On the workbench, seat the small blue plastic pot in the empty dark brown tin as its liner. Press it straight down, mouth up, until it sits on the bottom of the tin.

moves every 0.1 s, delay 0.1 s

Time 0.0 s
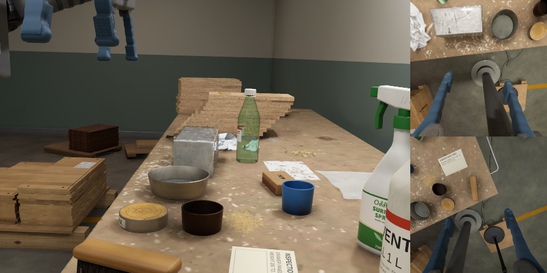C512 R461501379500600500469500405124e444460458 L445508519500600500469500405124e426444600

hold
R504503503500500499500
R510507508500499498495
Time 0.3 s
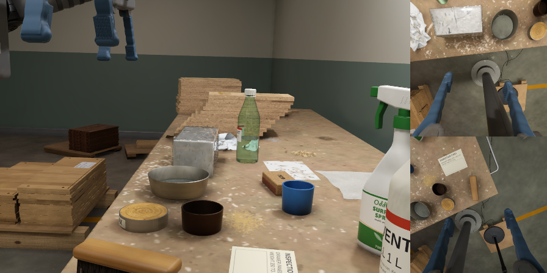C512 R461501379500600500469500405124e444461458 L445508519500600500469500405124e426444600

R519513517499498496500
R529519525498497494496
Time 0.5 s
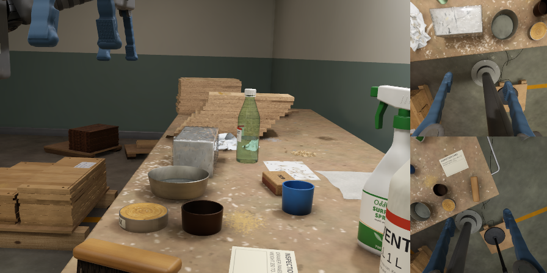C512 R463503381501600500469500405119e444461458 L445508519500600500469500405124e426444600

R538525533498497492500
R544529538498497490497
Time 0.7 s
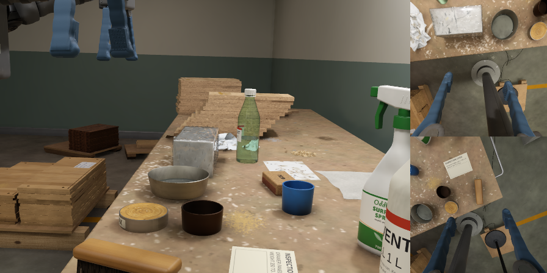C512 R467506385505600499471500404115e444465462 L445508519500600500469500405124e426444600

R547531541498496489500
R548531542498496489496
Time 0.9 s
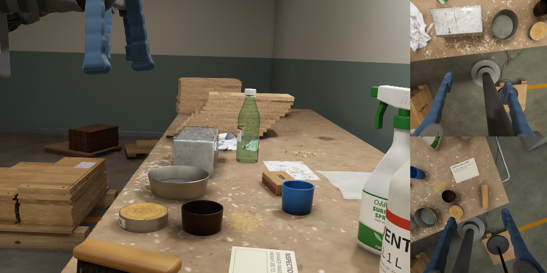C512 R477512393512599497473501404112e443476469 L445508519500600500469500405124e426444600

R548532542498496489500
R549532542498496488496e486558519
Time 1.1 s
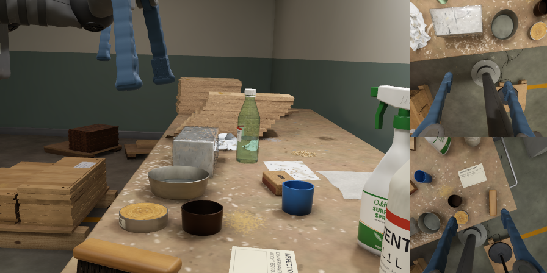C512 R484517400518598496475501403108e441484473 L445508519500600500469500405124e426444600

R549532542498496488500e484566511
R549532542498496488496e481573500
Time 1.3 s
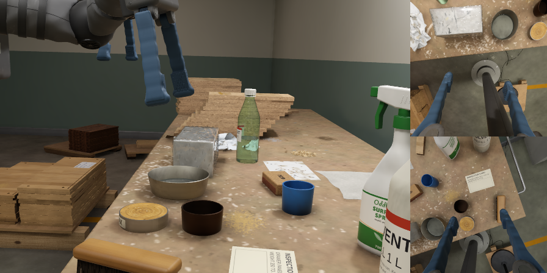C512 R490521406523597496477501403104e440489475 L445508519500600500469500405124e426444600

R549532542498495488500e479577488
R548533542498495488500e477575479
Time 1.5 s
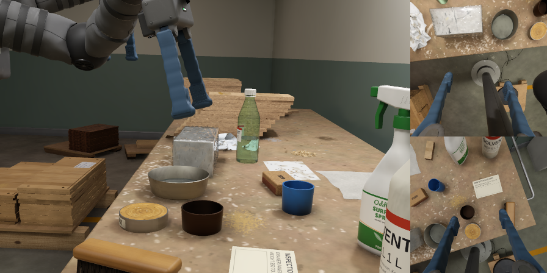C512 R498526413529596495479501402100e437500476 L445508519500600500469500405124e426444600

R548533543498495488500e476570470
R548533544499495488500e476561466
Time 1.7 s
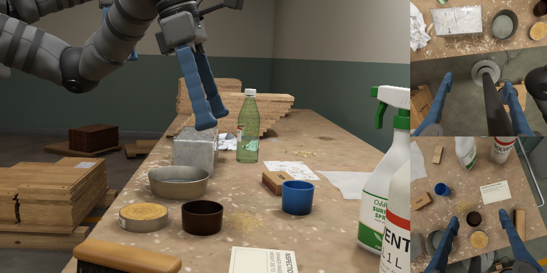C512 R506531419535594494481500402100e434513473 L445508519500600500469500405124e426444600

R548533544499495488500e479550467
R548534543499495488500e482536475
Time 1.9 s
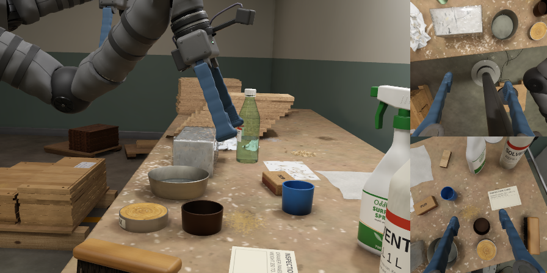C512 R514536427540591494484500401100e430523468 L445508519500600500469500405124e426444600

R548533543499495488500e485525485
R549532543499495488500e489515496
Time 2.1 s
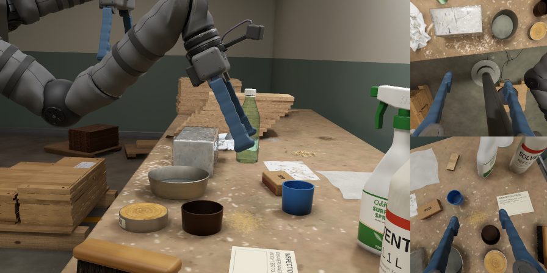C512 R524543436547588494487500401100e426531462 L445508519500600500469500405124e426444600

R547530541499496488500e493507507
R544527537499496489500e496500513
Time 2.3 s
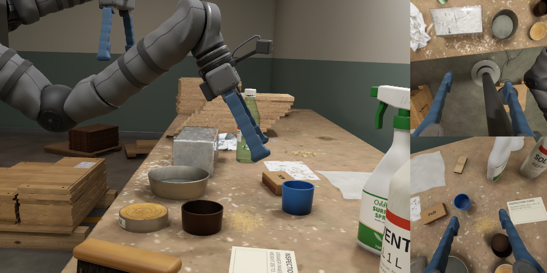C512 R529548442551586494489500401100e426532461 L445508519500600500469500405124e426444600

R537523531499497491500e499496513
R529517523e502494509
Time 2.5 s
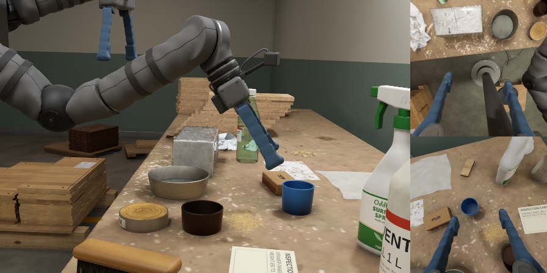C512 R538553449556583495492500400100e425532464 L445508519500600500469500405124e426444600

R519510514
R511504507
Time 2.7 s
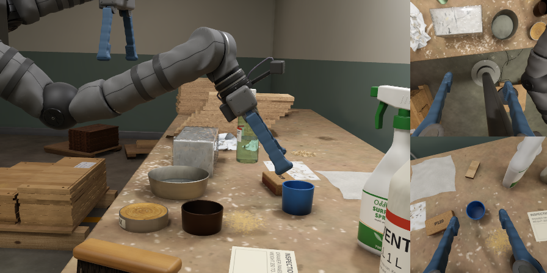C512 R541556453558582495492500400100e426531465 L445508519500600500469500405124e426444600

hold
hold
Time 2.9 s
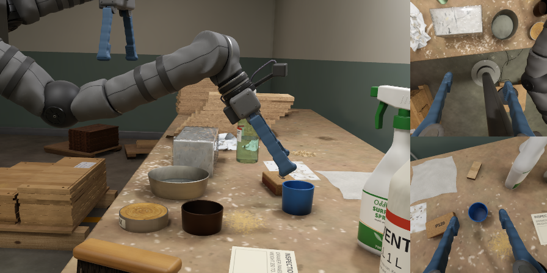C512 R542556453558581495492500400100e426530465 L445508519500600500469500405124e426444600

hold
R500500499
hold
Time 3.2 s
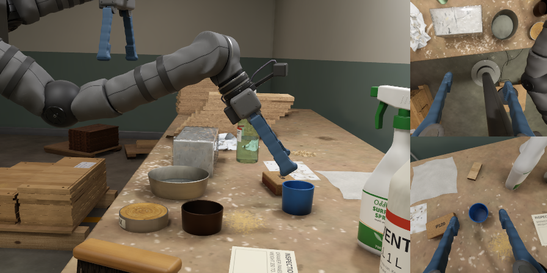C512 R542556453559581495492500400100e426530466 L445508519500600500469500405124e426444600

hold
R500500499
hold
R500500499
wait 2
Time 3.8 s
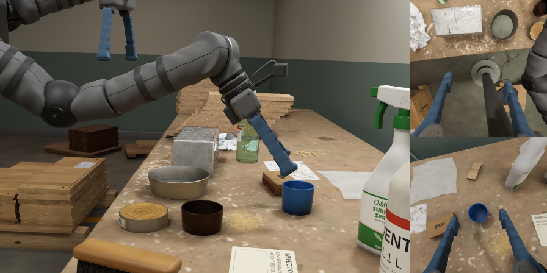C512 R542556453559581495492500400100e426531465 L445508519500600500469500405124e426444600

R504506500
R509513500500500500495
R515522500
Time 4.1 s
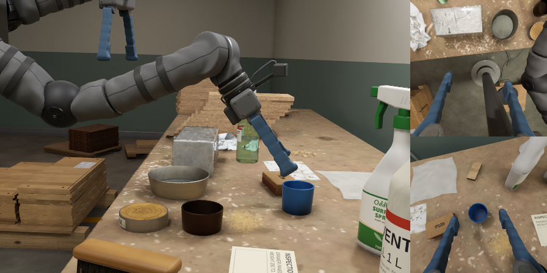C512 R543556453559581495492500400100e426530465 L445508519500600500469500405124e426444600

R518526499500500500490
R517526499
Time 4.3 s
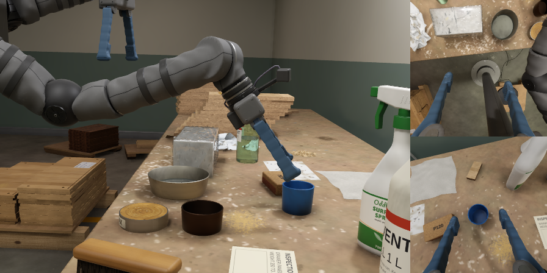C512 R545559453558581495492500400100e427529465 L445508519500600500469500405124e426444600

R514521499
R509514500
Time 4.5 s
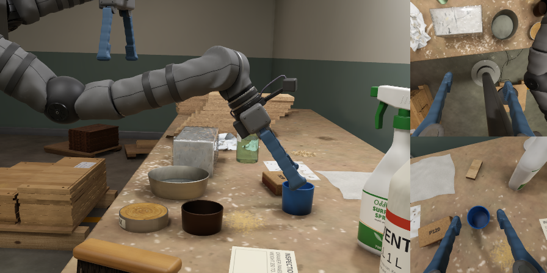C512 R548565453558581495492500400090e429527463 L445508519500600500469500405124e426444600

hold
hold
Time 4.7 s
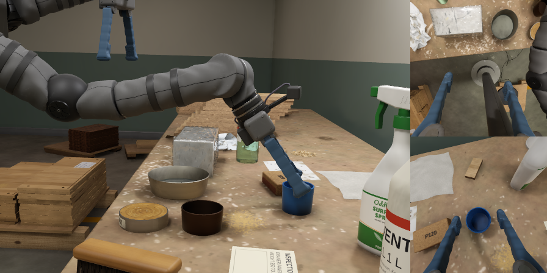C512 R550567453558581495492500400090e430526463 L445508519500600500469500405124e426444600

R500500500500500500460
R500500500500500500460
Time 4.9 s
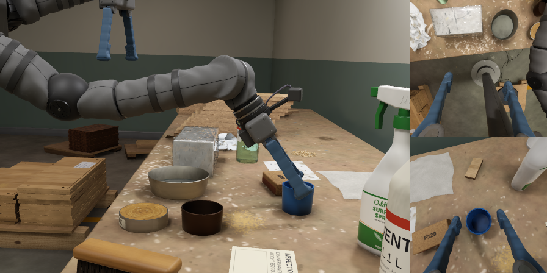C512 R550567453558581495492500400090e430526463 L445508519500600500469500405124e426444600

R500500500500500500460
hold
R500500500500500500460
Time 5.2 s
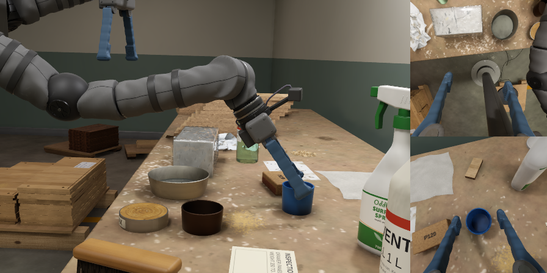C512 R550567453558581495492500400079e430526463 L445508519500600500469500405124e426444600

R500500500500500500460
R500500500500500500490
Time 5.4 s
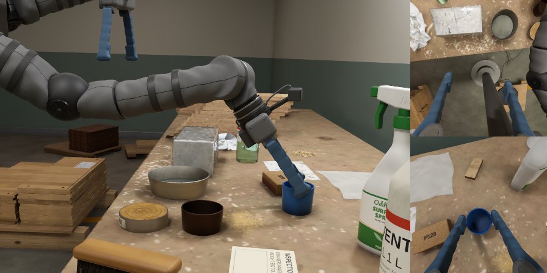C512 R550567453558581495492500400061e430526463 L445508519500600500469500405124e426444600

R500500500500500500490
R500500500500500500490
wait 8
R500500501
hold
hold
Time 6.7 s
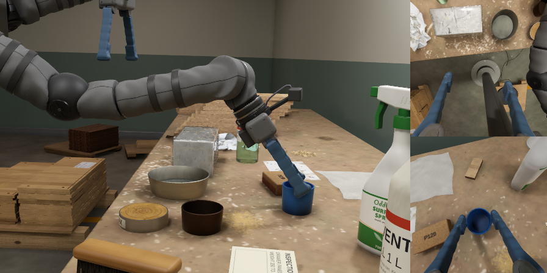C512 R550567453558581495492500400061e430526463 L445508519500600500469500405124e426444600

R500491500
R500481500
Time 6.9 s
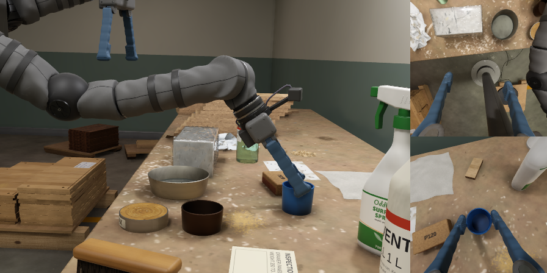C512 R550567453558581495492500400061e430526463 L445508519500600500469500405124e426444600

R497467498e502497500
R492459496e501498500
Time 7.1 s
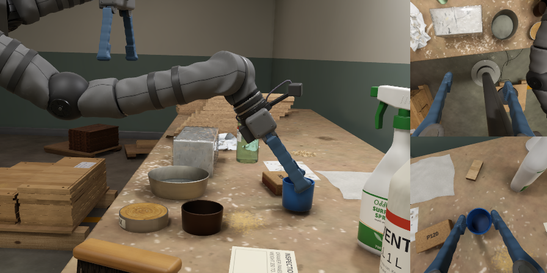C512 R550564453559581495492500400061e430526463 L445508519500600500469500405124e426444600

R479458489500501500500e495508500
R466463483e487518501
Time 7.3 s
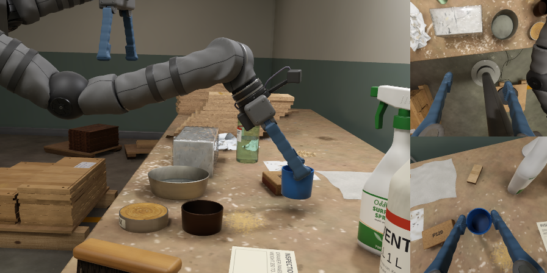C512 R549557452559581495492500400061e430526463 L445508519500600500469500405124e426444600

R453476477e479529500
R447488474e474534497
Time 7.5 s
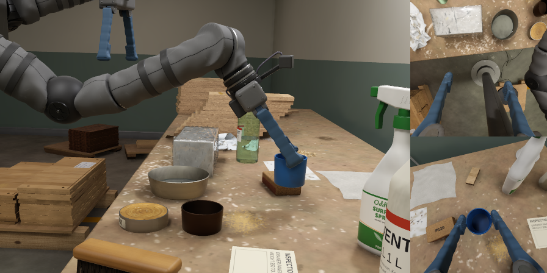C512 R543551449559580495491500400061e428528463 L445508519500600500469500405124e426444600

R443496472e472535495
R442500471e471534492
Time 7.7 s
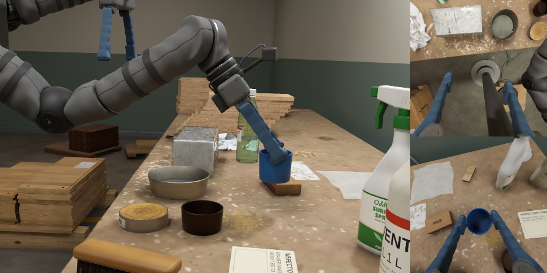C512 R534549445559580495491500400061e424534463 L445508519500600500469500405124e426444600

R441501470500501501500e470532490
R442503470e470530487
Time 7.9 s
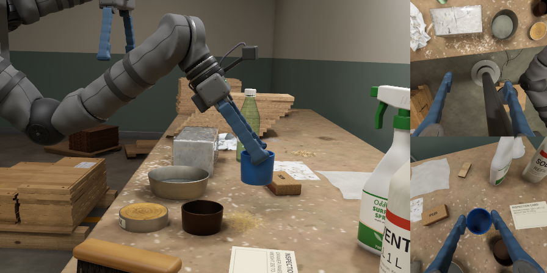C512 R525549440560580495491500400061e419539462 L445508519500600500469500405124e426444600

R446505472e471527486
R451507475e473524487
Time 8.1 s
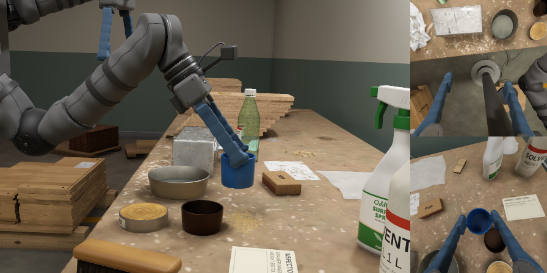C512 R515549435560580495491500400061e414545460 L445508519500600500469500405124e426444600

R461509480e477519489
R471509485
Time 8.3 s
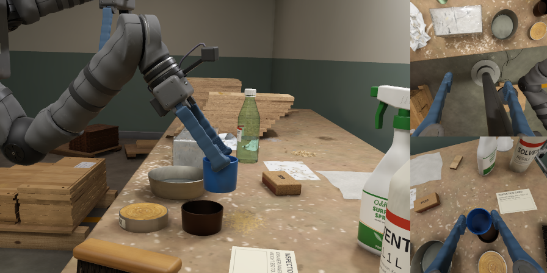C512 R508550431559580495491500400061e409549458 L445508519500600500469500405124e426444600

R482506490
hold
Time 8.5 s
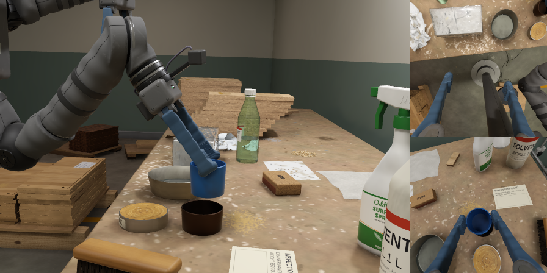C512 R502551428559581495491500400061e405553456 L445508519500600500469500405124e426444600

hold
hold
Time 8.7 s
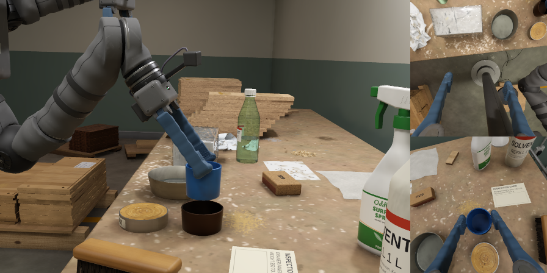C512 R502552428559581495491500400061e404553456 L445508519500600500469500405124e426444600

hold
hold
R501506501
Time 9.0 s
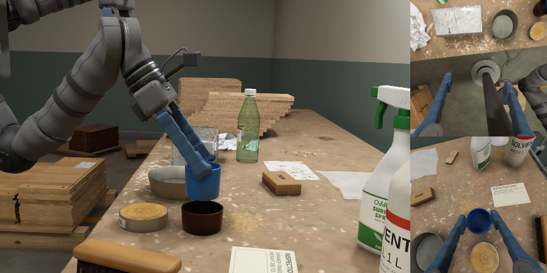C512 R502552427559581494491500400061e404553456 L445508519500600500469500405124e426444600

R501512501
R501519501
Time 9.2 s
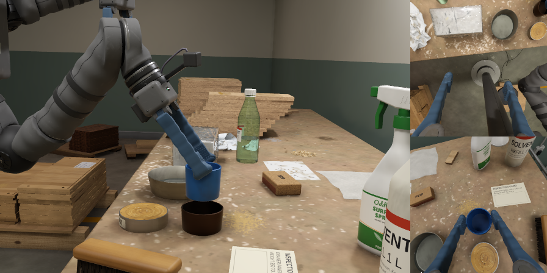C512 R502553428559581495491500400061e404553456 L445508519500600500469500405124e426444600

R500523501
R500525500e488506507
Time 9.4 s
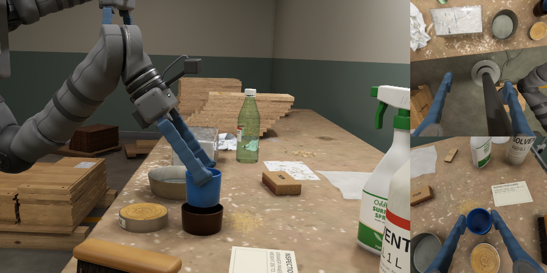C512 R502556428559581495491500400061e403553458 L445508519500600500469500405124e426444600

R500525501e487506505
R500522500e488507500
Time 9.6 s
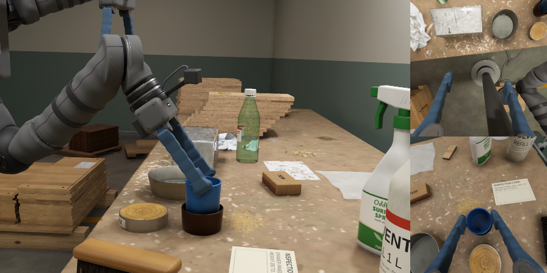C512 R502561428558581494491500400061e400555459 L445508519500600500469500405124e426444600

R500518500e490507496
R499515500e490507492
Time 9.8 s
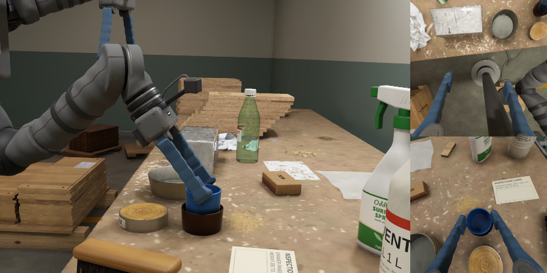C512 R502564428559581494490500400061e399555459 L445508519500600500469500405124e426444600

R500512500e492506491
Re494504493
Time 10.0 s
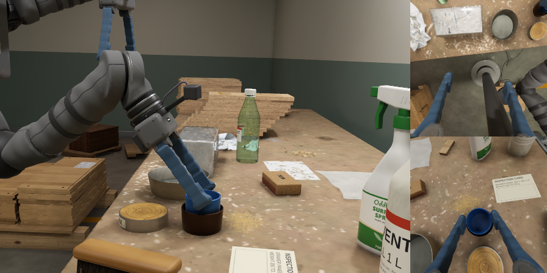C512 R502566428559581494490500400061e397557457 L445508519500600500469500405124e426444600

R500504500
hold
